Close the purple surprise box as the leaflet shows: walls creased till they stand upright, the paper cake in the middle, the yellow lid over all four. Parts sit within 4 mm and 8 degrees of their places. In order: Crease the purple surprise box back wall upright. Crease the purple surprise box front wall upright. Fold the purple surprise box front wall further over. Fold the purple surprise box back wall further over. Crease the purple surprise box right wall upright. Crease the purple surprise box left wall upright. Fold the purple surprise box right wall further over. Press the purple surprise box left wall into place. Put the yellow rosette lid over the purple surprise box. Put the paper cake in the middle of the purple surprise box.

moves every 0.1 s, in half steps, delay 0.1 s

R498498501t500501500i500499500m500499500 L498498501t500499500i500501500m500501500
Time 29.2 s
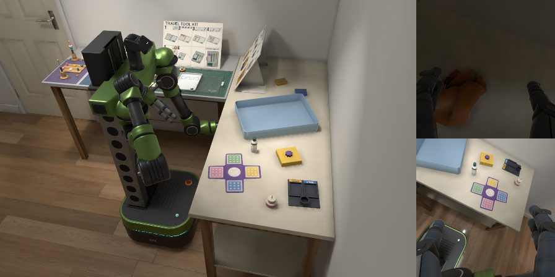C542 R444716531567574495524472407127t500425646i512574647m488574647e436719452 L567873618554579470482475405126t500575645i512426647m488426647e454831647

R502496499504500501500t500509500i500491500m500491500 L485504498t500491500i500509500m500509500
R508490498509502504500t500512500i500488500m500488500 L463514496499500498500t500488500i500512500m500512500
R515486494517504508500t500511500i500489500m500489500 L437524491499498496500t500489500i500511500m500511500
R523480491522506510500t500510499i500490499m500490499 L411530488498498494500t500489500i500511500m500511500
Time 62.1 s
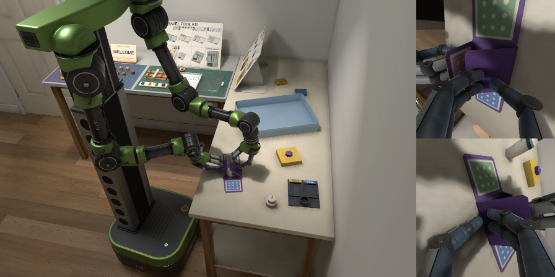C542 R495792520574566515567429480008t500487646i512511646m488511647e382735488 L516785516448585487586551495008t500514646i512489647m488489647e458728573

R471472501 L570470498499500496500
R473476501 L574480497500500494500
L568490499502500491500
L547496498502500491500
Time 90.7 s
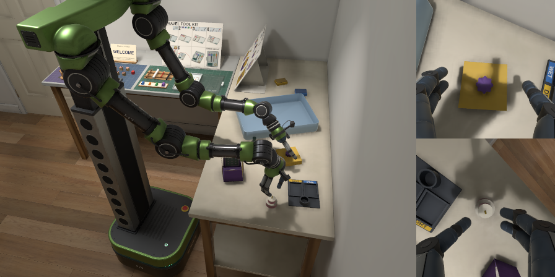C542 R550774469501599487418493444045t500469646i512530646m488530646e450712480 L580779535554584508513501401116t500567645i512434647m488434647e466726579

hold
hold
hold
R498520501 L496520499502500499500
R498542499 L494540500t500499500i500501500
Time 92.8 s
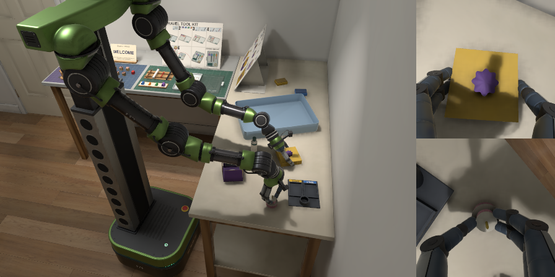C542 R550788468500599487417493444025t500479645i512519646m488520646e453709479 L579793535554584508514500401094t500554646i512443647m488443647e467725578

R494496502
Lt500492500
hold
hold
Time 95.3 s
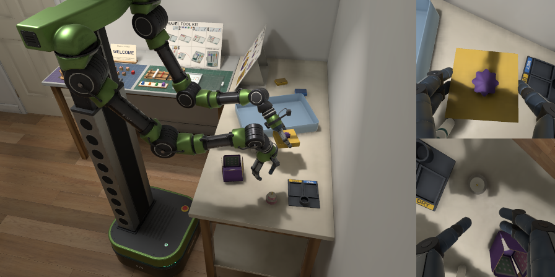C542 R544768483495600493409492460044t500469645i512529646m488530647e444716486 L573761533551586503511497401093t500554645i512444647m488444647e462728580

R527528454506532498500
R514520474502518499500
hold
R499502498
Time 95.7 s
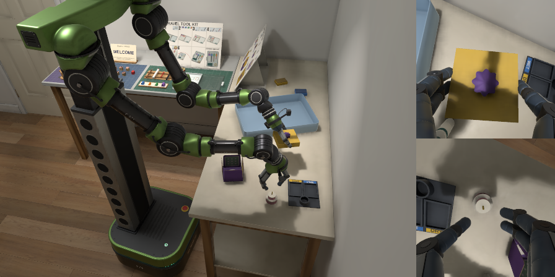C542 R550773474493600499402493481046t500468645i512530646m488530647e451711482 L572761533551586503511497401093t500554645i512444647m488444647e462728580

hold
hold
R498522501
R500544500m500499500
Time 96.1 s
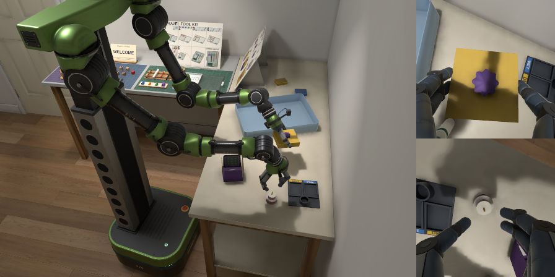C542 R551774473493600499402493482046t500468645i512530646m488530647e451710482 L572761533551586503511497401093t500554645i512444647m488444647e462728580

R500558500t500503499i500497499m500497499
R500558500499500498500t500503500i500497500m500496500
R498550501t500502500i500499500m500498500
R496538499t500505500i500497500m500496500
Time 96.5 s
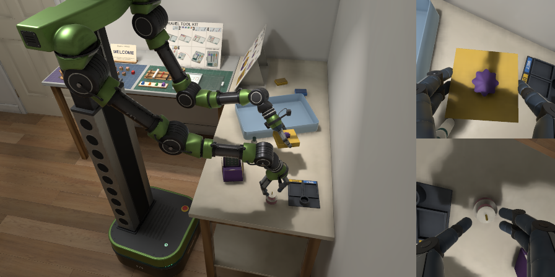C542 R551784473493600498402493481041t500471645i512528646m488528646e453709482 L572761533551586503511497401093t500554645i512444647m488444647e462728580

R498522499t500506500i500494500m500493500
R498512499t500502500i500499500m500499500
R498504501t500503500i500497500m500497500
Ri500498500m500497500
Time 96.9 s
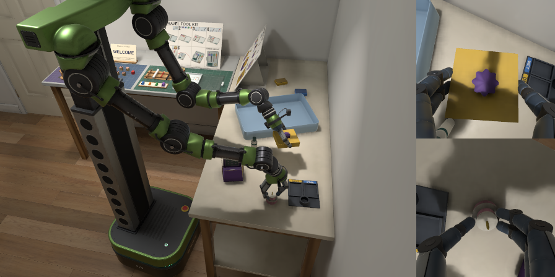C542 R551788473494600498402493481033t500475645i512525646m488524647e454707481 L572761533551586503511497401093t500554645i512444647m488444647e462728580

Rt500504500i500496500m500495500
Rt500504500i500496500m500495500
Ri500496500m500499500
Rt500498501i500496501
Rt500501500i500499500m500497499
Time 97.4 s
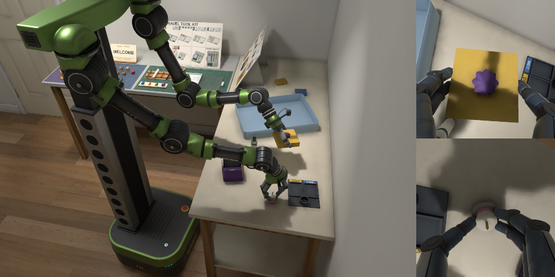C542 R551788473494600498402493481027t500478645i512521646m488521647e455707482 L572761533551586503511497401093t500554645i512444647m488444647e462728580

R496494501t500505498i500498499m500494498
R499474502t500507498i500498499 L489494499498502501500
R498448509500496500500t500507498i500497499m500495499 L481490497
R492418523502492499500i500496499 L472486495497504503500
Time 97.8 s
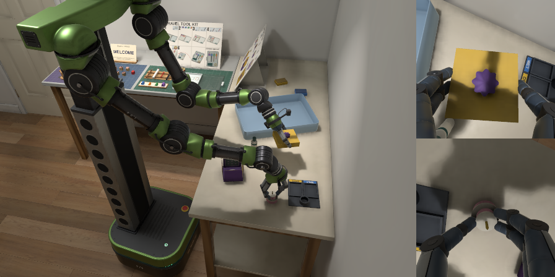C542 R551786474494600498402493481026t500478645i512520646m488520646e454708482 L572761533551586502511496401093t500554645i512444647m488444647e462728580

R476402543502486499500m500494499 L465484495495504503500
R449406567501478502500t500506498 L459482494495504505500
R428422587501470502500t500507498i500495498m500493498 L453480496493506506500
R411446600501462502500t500508498i500494498m500492498 L449478495493506506500
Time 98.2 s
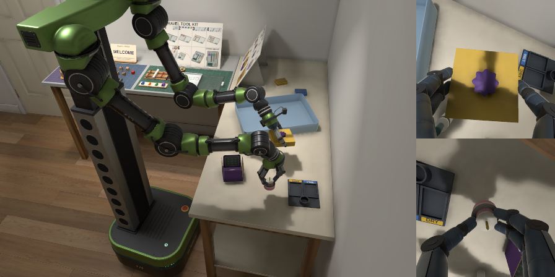C542 R547771482494600498404494472025t500479645i512520646m488520647e448714484 L566758532549587499509494401093t500554645i512444647m488444647e458729581

R399464605501458502500 L449478495493508506500
R393476603501456502500 L451478496495506505500
R387484598501456502500 L455480495495506505500
R390490585501456502500 L462482496497506503500
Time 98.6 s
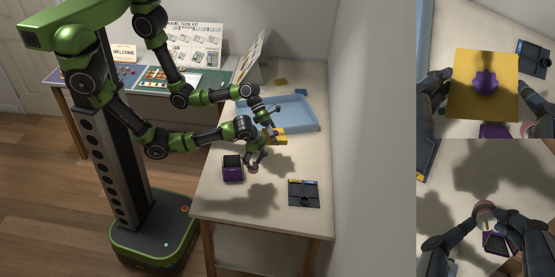C542 R530764500495600496414494450024t500479645i512520646m488520647e434723490 L557755531546588493505490401093t500554645i512444647m488444647e454731583

R397494573500460500500 L466486497497506503500
R415502554500468500500 L473488499
R437508537500478500500 L479490499499502502500
R462510522501486502500 L485494500499502502500
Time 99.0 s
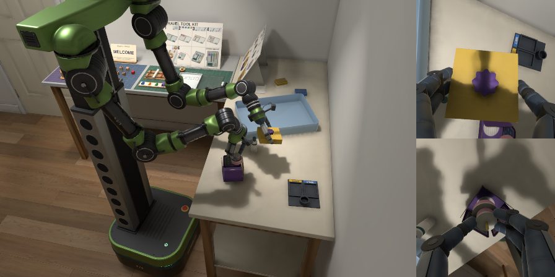C542 R515763511496600495426494433024t500479645i512520646m488520647e421729493 L552752531545589491502488401093t500554645i512444647m488444647e451732584

hold
hold
hold
hold
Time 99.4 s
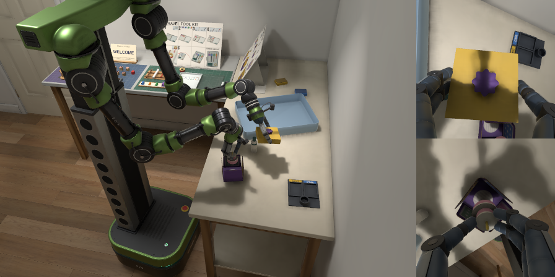C542 R511765514496600495430493429024t500479645i512520646m488520647e418730494 L551752531544589490501488401093t500554645i512444647m488444647e450732584

R498516499
R496534499
R496556499
R498566501
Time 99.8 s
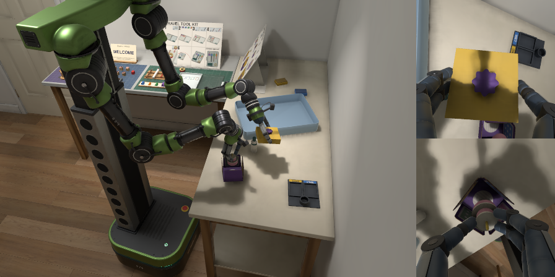C542 R510768514495600495430493429024t500479645i512520646m488520647e417730494 L551752531544589490501488401093t500554645i512444647m488444647e450732584

R498570501
R498566501
R498556501
R498546499
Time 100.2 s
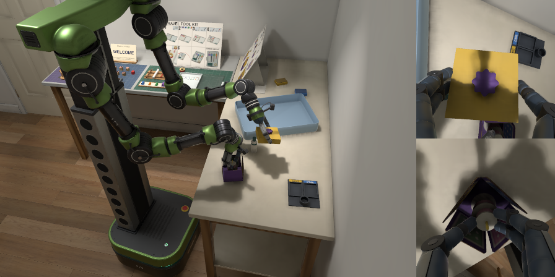C542 R510780514495600495430493429024t500479645i512520646m488520647e415731493 L551752531544589490501488401093t500554645i512444647m488444647e450732584

R498534499
R498524499
R498512501
hold
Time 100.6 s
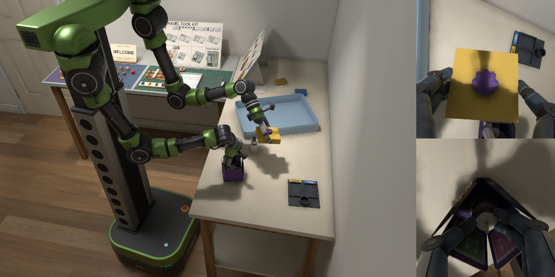C542 R510786514495600495430493429024t500479645i512520646m488520647e415731493 L551752531544589490501488401093t500554645i512444647m488444647e450732584

R498500501
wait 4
R500500500
hold
hold
hold
